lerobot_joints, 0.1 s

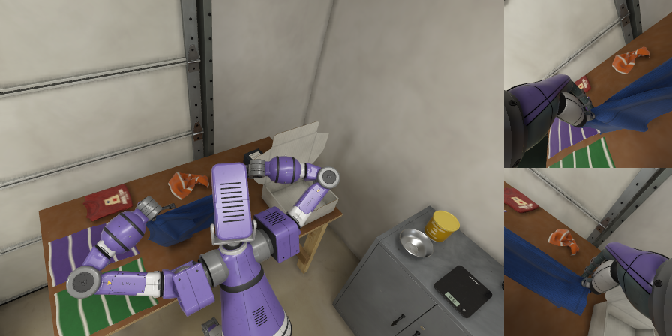R joints 8 115 47 135 90 -72 65, 415 -217 321, 0 0 -100, 100 -1 0, 0, tips 17 45 123, 22 58 126, 3 53 124, -12 50 122. L joints 152 69 -92 135 86 -87 65, 416 208 321, 0 0 -100, -100 1 0, 0, tips 17 -42 123, 22 -57 126, 5 -55 124, -12 -51 122. Torso joints 403. Base. Camera -402 301 1390, 58 -41 -70, -51 -86 8
{"right_j1.pos": 8.1, "right_j2.pos": 115.2, "right_j3.pos": 47.3, "right_j4.pos": 134.9, "right_j5.pos": 90.4, "right_j6.pos": -72.1, "right_j7.pos": 65.2, "right_grip.pos": 0, "right_thumb_x.pos": 17.3, "right_thumb_y.pos": 45.0, "right_thumb_z.pos": 122.6, "right_index_x.pos": 21.9, "right_index_y.pos": 57.8, "right_index_z.pos": 125.8, "right_middle_x.pos": 3.0, "right_middle_y.pos": 52.8, "right_middle_z.pos": 124.0, "right_ring_x.pos": -12.1, "right_ring_y.pos": 50.1, "right_ring_z.pos": 121.7, "left_j1.pos": 152.3, "left_j2.pos": 69.1, "left_j3.pos": -92.2, "left_j4.pos": 134.7, "left_j5.pos": 85.8, "left_j6.pos": -87.0, "left_j7.pos": 65.3, "left_grip.pos": 0, "left_thumb_x.pos": 16.9, "left_thumb_y.pos": -42.5, "left_thumb_z.pos": 122.9, "left_index_x.pos": 21.8, "left_index_y.pos": -57.3, "left_index_z.pos": 125.7, "left_middle_x.pos": 5.0, "left_middle_y.pos": -55.3, "left_middle_z.pos": 124.3, "left_ring_x.pos": -12.1, "left_ring_y.pos": -50.9, "left_ring_z.pos": 121.8, "t1.pos": 403.5, "forward.pos": 0.0, "left.pos": 0.0, "turn_left.pos": 0.0}

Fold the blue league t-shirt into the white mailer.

{"right_j1.pos": 10.5, "right_j2.pos": 116.5, "right_j3.pos": 49.4, "right_j4.pos": 131.7, "right_j5.pos": 95.5, "right_j6.pos": -74.3, "right_j7.pos": 62.2, "right_grip.pos": 0, "right_thumb_x.pos": 20.8, "right_thumb_y.pos": 77.4, "right_thumb_z.pos": 103.4, "right_index_x.pos": 19.1, "right_index_y.pos": 33.1, "right_index_z.pos": 114.2, "right_middle_x.pos": 4.3, "right_middle_y.pos": 44.8, "right_middle_z.pos": 119.9, "right_ring_x.pos": -12.1, "right_ring_y.pos": 50.0, "right_ring_z.pos": 121.7, "left_j1.pos": 151.4, "left_j2.pos": 67.3, "left_j3.pos": -85.8, "left_j4.pos": 131.2, "left_j5.pos": 89.4, "left_j6.pos": -91.4, "left_j7.pos": 63.4, "left_grip.pos": 0, "left_thumb_x.pos": 20.9, "left_thumb_y.pos": -76.1, "left_thumb_z.pos": 103.7, "left_index_x.pos": 19.3, "left_index_y.pos": -33.3, "left_index_z.pos": 113.8, "left_middle_x.pos": 5.0, "left_middle_y.pos": -44.5, "left_middle_z.pos": 119.0, "left_ring_x.pos": -12.1, "left_ring_y.pos": -51.4, "left_ring_z.pos": 121.8, "t1.pos": 403.7, "forward.pos": -0.1, "left.pos": -0.1, "turn_left.pos": 0.0}
